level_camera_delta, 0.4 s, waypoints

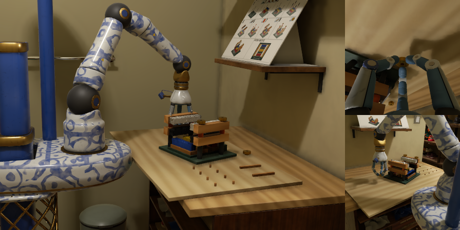R 40 368 1640, -1 100 0, 83 1 56, 19, tips 0 -16 146, 14 8 146, -17 10 146. Base. Camera 445, 0 20 98, 100 -3 0

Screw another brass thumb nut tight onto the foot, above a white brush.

R500528500500500500485t499507497i492495497m512492493
